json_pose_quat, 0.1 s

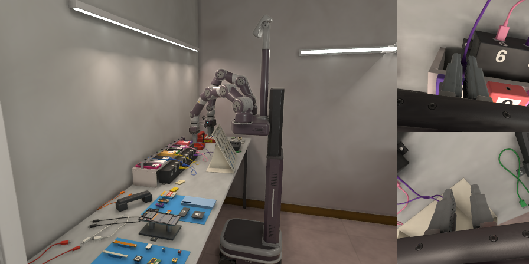R 367 -188 968, -1 0 -100, -38 -92 0, 25. L 475 -98 921, -1 0 -100, 0 100 0, 10. Base. Camera -148 1814 1408, 29 -94 -20, -96 -29 -1
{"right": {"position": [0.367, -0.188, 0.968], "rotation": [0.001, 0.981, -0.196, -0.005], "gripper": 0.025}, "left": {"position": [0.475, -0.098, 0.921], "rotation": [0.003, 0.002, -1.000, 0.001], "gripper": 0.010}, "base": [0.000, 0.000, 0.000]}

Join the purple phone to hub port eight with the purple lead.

{"left": {"position": [0.484, -0.098, 0.921], "gripper": 0.000}}
